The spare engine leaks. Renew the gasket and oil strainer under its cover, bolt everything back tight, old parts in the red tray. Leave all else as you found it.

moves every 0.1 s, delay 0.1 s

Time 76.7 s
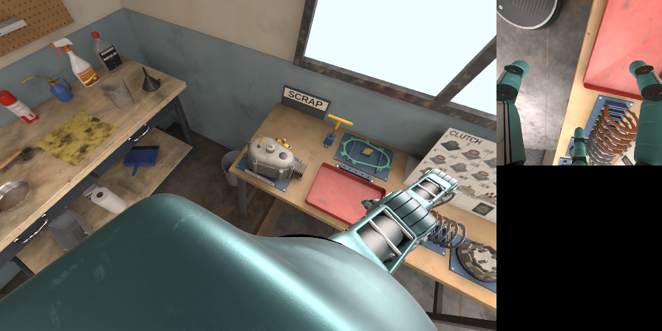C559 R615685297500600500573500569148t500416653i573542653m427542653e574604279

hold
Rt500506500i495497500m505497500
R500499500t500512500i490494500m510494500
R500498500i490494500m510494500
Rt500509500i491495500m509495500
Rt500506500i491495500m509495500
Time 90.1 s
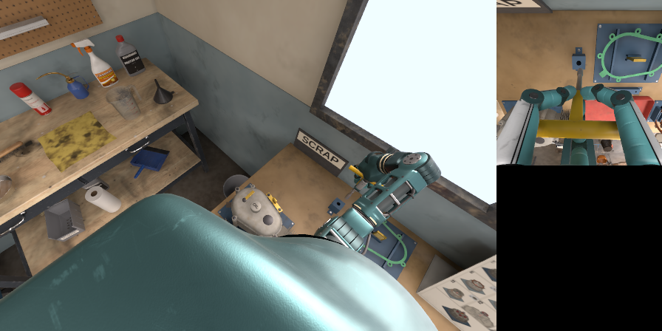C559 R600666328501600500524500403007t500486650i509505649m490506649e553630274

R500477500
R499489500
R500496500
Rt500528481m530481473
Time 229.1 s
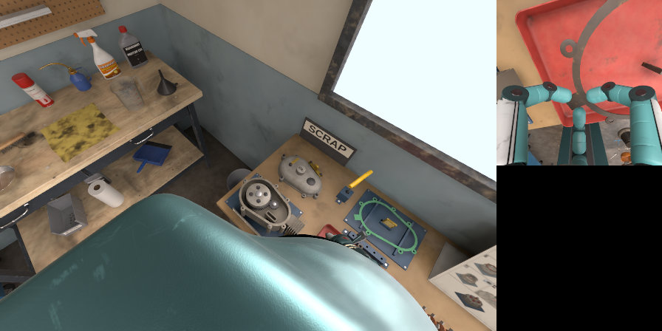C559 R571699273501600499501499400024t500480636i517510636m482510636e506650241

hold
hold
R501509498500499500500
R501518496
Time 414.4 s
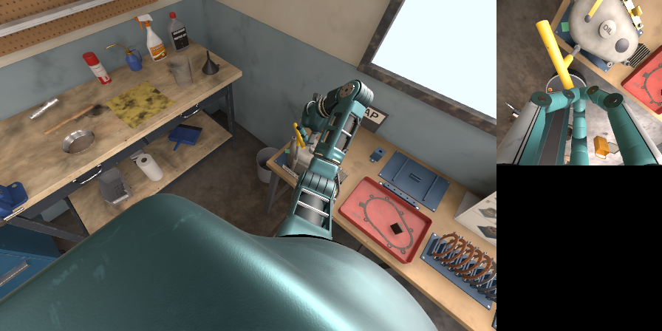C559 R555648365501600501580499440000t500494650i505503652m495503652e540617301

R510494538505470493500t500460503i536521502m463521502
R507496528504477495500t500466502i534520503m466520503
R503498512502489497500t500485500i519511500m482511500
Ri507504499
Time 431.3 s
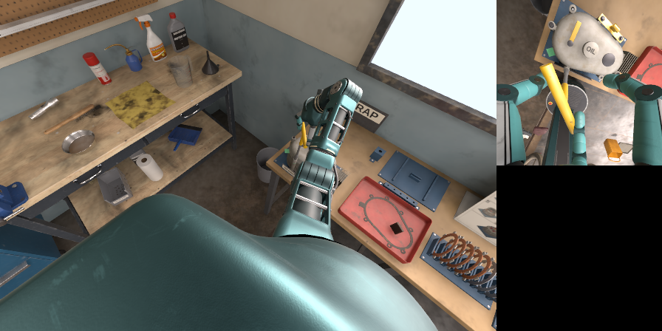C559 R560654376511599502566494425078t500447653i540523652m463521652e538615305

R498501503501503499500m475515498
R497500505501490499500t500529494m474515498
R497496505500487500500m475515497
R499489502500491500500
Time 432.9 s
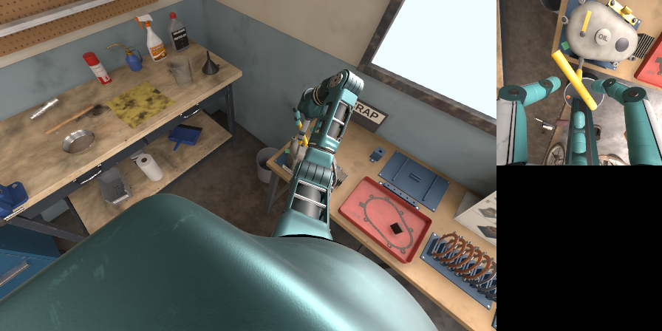C559 R553646376500600500554500416056t500461653i525514653m464521653e537614306

Rm511494500
Rt500511497i488493495m511494496
Rt500501500i499500500m499501500
Rt500505500m501499500
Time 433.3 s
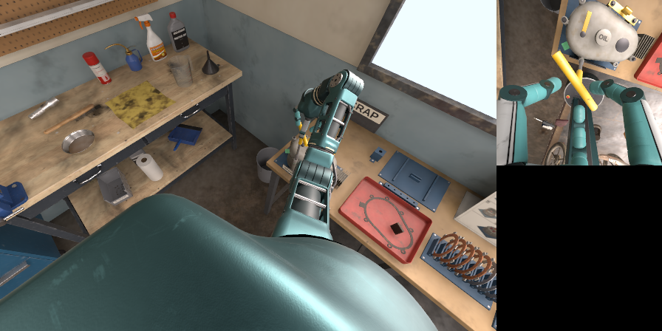C559 R553647375500600500554500416039t500465651i519511651m477513651e537614305

Rt500502501i506503502
hold
Rt500504500
Rt500504500
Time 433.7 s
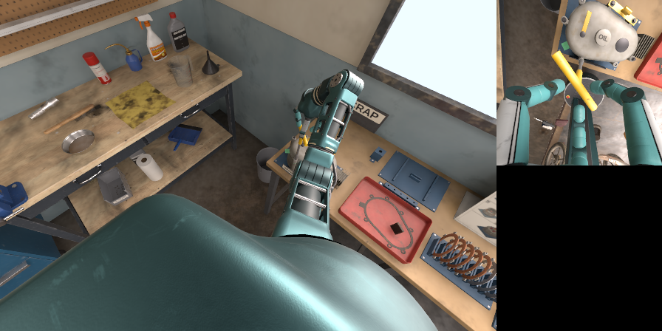C559 R553647375500600500554500416041t500468652i523513652m476514652e537614305

Rt500502500i497498499m503498499
R497503502499499498500t500514495i481489491m519489491
R494508505497497496500t500502500i501500500m500500501
R494518505497496496500m496502502
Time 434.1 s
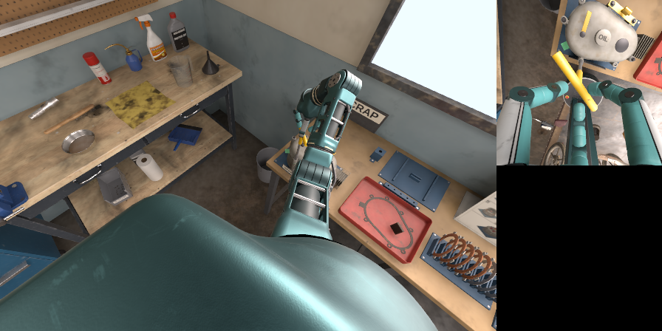C559 R552647376501600499555498417022t500477650i515509649m485509649e537614306

R498528503498498497500t500495503i506504504m494504504
R502534500t500504501i499500502m502499501
R505534499500500500500t500509501i497498501m504498501
R506530498t500505500i496498500m504498500
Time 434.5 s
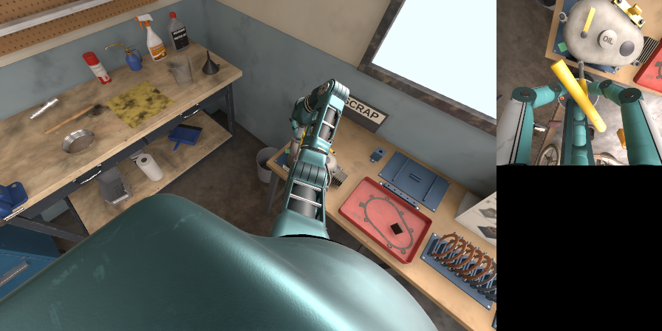C559 R552659377505600496557494418029t500476652i520511652m481511652e535615305

R505523499t500505500i496498500m503498500
R503514500t500505498i492495497m508495497
Rt500501500i499500500m501499500
Rt500504499i495497498m505497498
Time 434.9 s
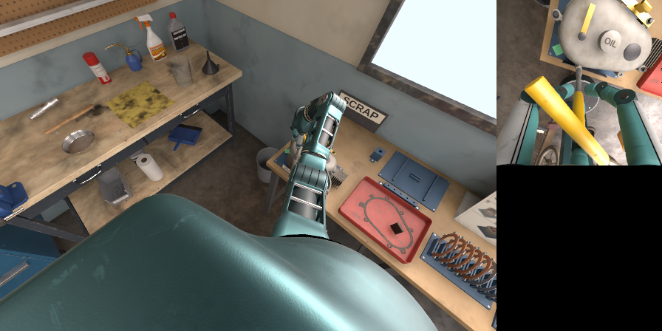C559 R554667377504600496557494418015t500484652i514508651m486508652e535617304

Rt500500501i501501501m499500501
Rt500504501i498499501m503498501
Rt500499500i498499501
Rt500499500i497498501
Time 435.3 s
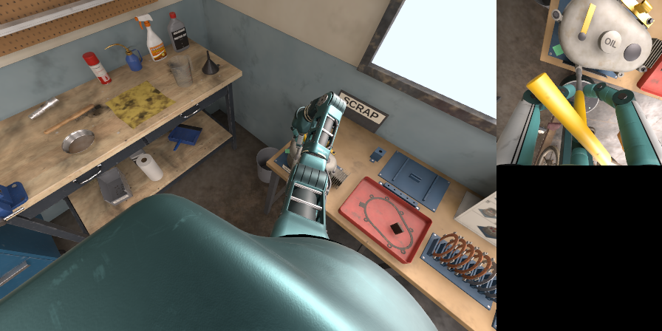C559 R554667377505600496557494418013t500485653i513508652m487507652e535617304

Rt500504498i496498498m504497497
Rt500518492i481489488m519489487
Rt500528483i470483474m531482474
Rt500530481i467481470m533481470
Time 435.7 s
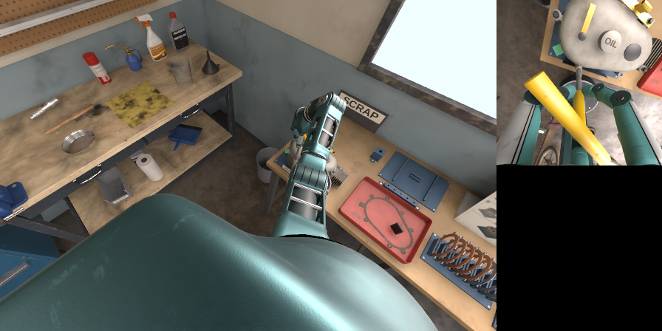C559 R554667376505600496557494418009t500486652i511506652m490506651e535617304

R500499499t500528482i468482472m531482473
R502499497502500502500t500526483i470483475m529483475
R505498496504500504500t500521488i476486482m523487483
R505498496503500504500t500519489i478488484m521488485
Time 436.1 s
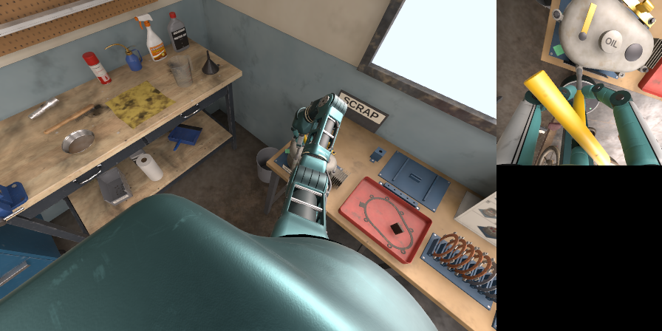C559 R554668376503600498557497418007t500487652i511506651m491505651e535617303

hold
Rt500520489
R500500500
R500499500
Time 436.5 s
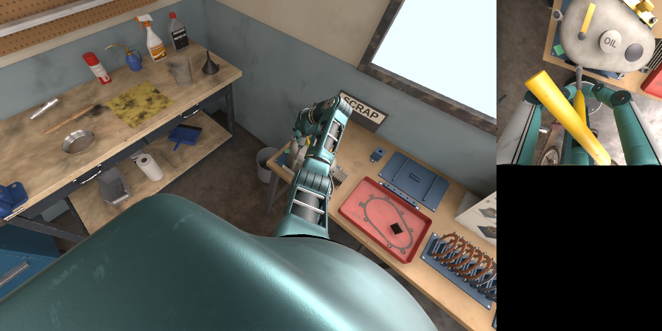C559 R555667375500600500557500418008t500487652i511506651m491505651e537618302

R500490500
R500479499
R503469498500502500500m521489486
R507464496500504500500t500521488i477487483m522488484
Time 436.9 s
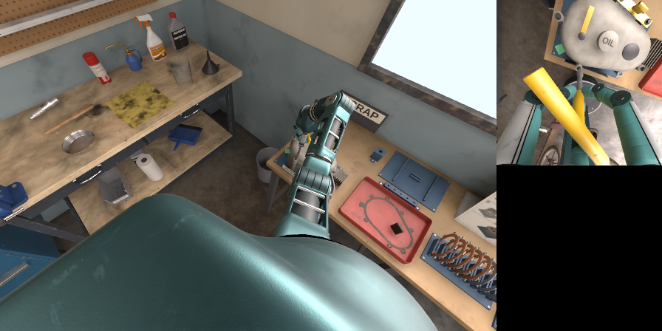C559 R555662375500600500557500418008t500487652i511506651m491505651e537618302

R520472492500511500500t500524485i474485480m525487481
R533487485500518500500t500526483i472484477m527485478
R544497480500524500500t500527483i471483476m528485477
R549500477500528500500m528485477
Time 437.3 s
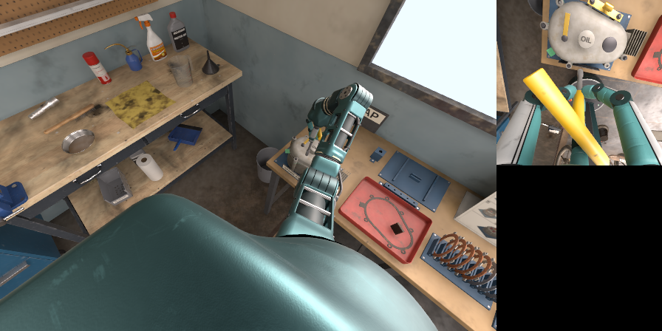C559 R565653371500600500541500409007t500487652i511506651m491505651e541617301

R549499478500528500500t500527482i470483475m529484476
R545499479500526500500
R539499482499523499500m529485476
R532500485499519499500m529485476
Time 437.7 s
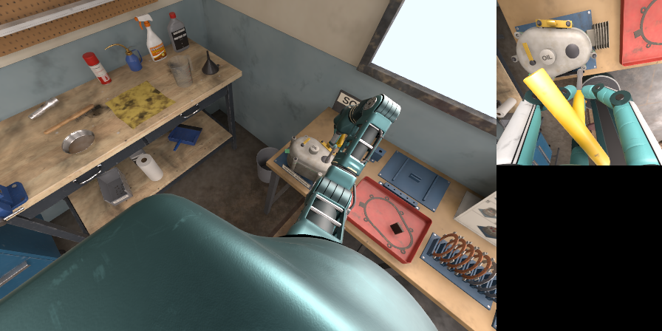C559 R584653362499600500503500400007t500487652i511506651m491505651e547619295

R524501489500514499500t500528482i469483474m530484476
R517503492500509500500m530484476
R509503495500505500500m530484476
Rm530485476
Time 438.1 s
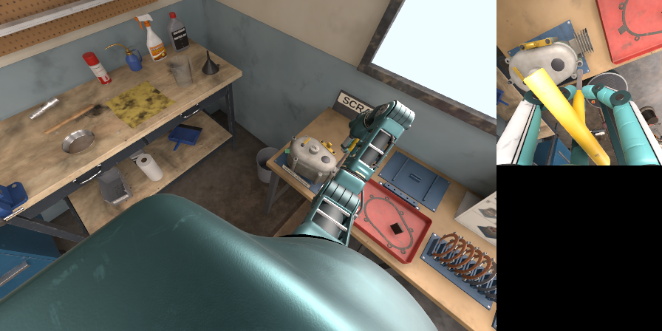C559 R594654357500600500484500401007t500487652i511506651m491505651e551619293

R500499500m529485476
Rm529485476
Ri470483475m529485477
R499504499500501499500m529485477
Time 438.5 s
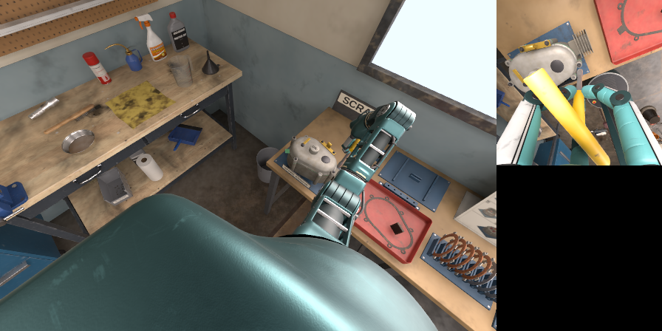C559 R594654357500600500483500401007t500487652i511506651m491505651e551619292

R499510499501503499500m529485477
R498516499502505498500m529485477
R498518500502505498500m529486477
R497517500502504498500m529486477
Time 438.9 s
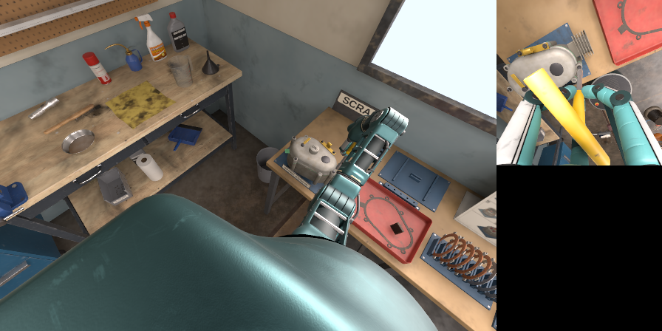C559 R594659357502600501479502402007t500487652i511506651m491505651e549621291

R498513500502504498500m529486477
R499509500t500528481m529486477
R499505500m529486477
R500503500m529486477
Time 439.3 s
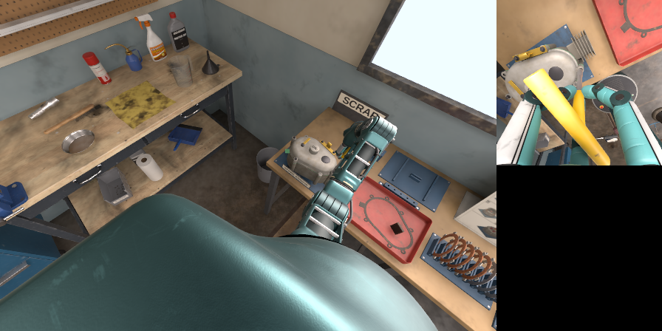C559 R593664357504600503474504403007t500487652i511506651m491505651e546625289

R500504499i469483474m530486477
R500502499500505500500m530486477
R500501500500510500500t501529481m530486477
R500499501500514500500m530486476
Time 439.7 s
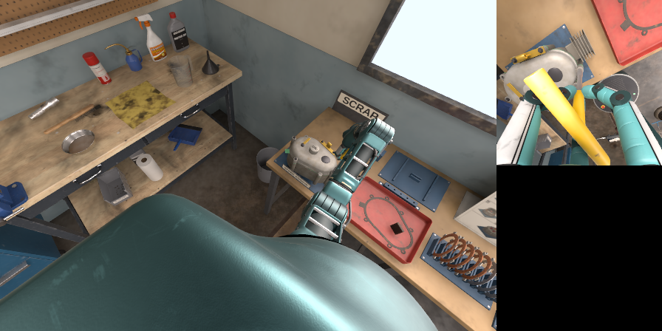C559 R593666357504600503470504405007t500487652i511506651m491505651e546626289

R500499500500514500500i469483474m530486476
R499499500500503500500i469483474m530486477
R500499500500490500500m530486477
R501499499500483500500m530486477
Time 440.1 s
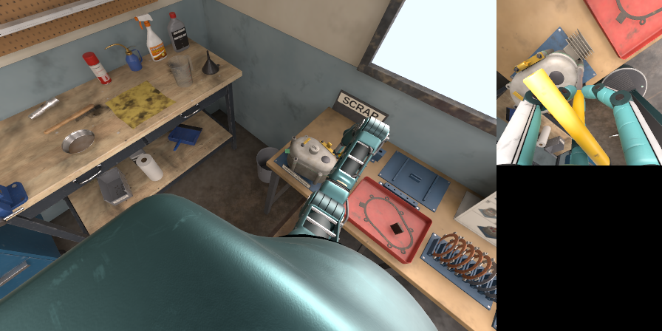C559 R593666357504600502461504408007t500487652i511506651m491505651e545626289

R501499499501481500500i469483475m530487478
R500499499501480500500i469483475m529487478
R500499499500481500500i470483475m529487478
R500499500500492500500t501528481m529487478
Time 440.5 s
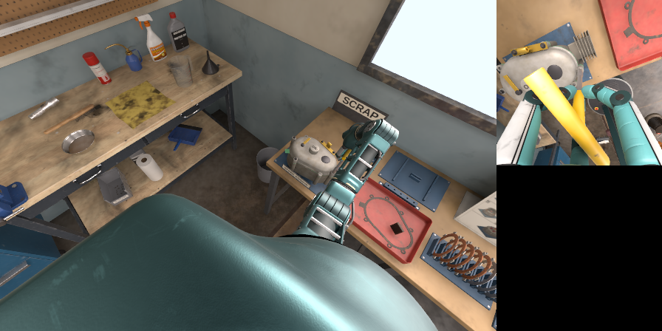C559 R593666357503600504487504401007t500487652i511506651m491505651e547625288

R500499500500505500500t501528481i470483475m529487478
R499500500500513500500t501529481i470483475m530487478
R499501500500514500500t501529480m530487477
R499501500500510500500t501529480i469483474m530487477
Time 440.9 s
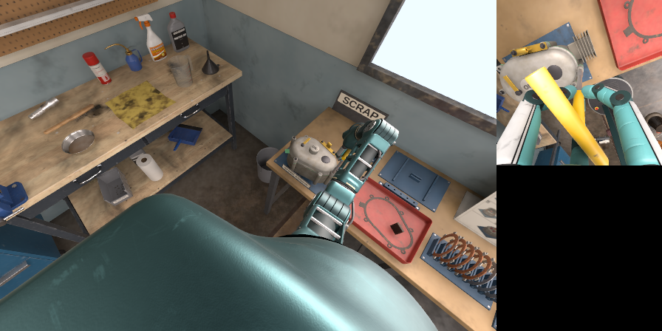C559 R593666357503600503480504402007t500487652i511506651m491505651e547625288

R499502500t501529480i469483475m530487478
Rt501529480i469483475m530487478
Rt501529480i469483475m530487478
R500500500t501529480i469483475m530487478
Rt501529480i469483475m530487478
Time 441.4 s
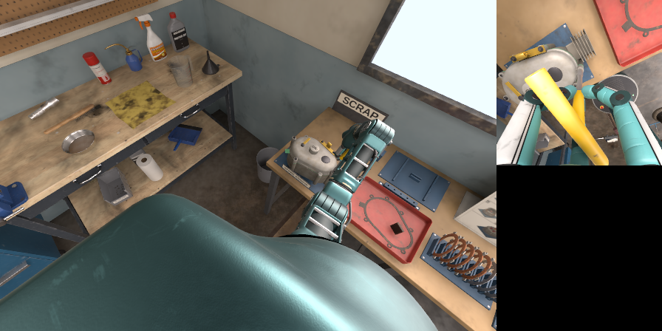C559 R593667357504600503474504403007t500487652i511506651m491505651e546626289

Rt501525484i473485479m526488482
Rt500511494i488493493m512495494
Rt500499500i500500501m500500501
Rt500499500i501500500m499500500
Rt500499500i501501500m499501500
Rt500499499i502501499m498501499
Rt500496499i504502499m496502499
Rt500489500i510506500m488507500
Rt500489501i510506501
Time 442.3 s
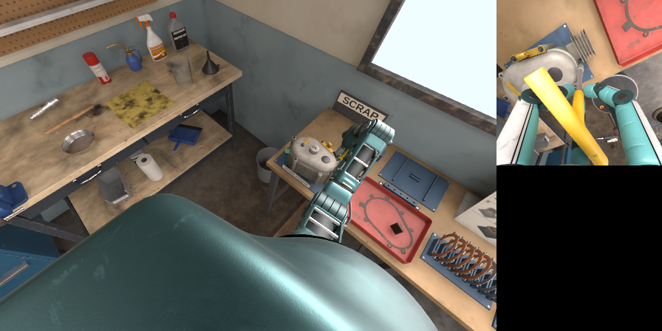C559 R593667357504600503474504403014t500483652i514508651m488507651e546626289

Rt500493501m491505501
hold
hold
hold
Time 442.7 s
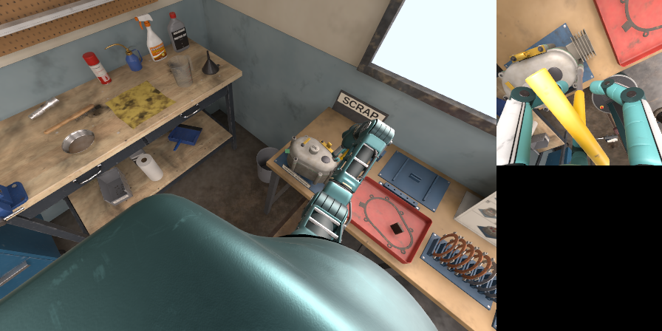C559 R593667357504600503474504403036t500473652i523513652m477513652e546626289

R500491502499500501500
R499481505497500503500
R499472505497500503500
R499469502
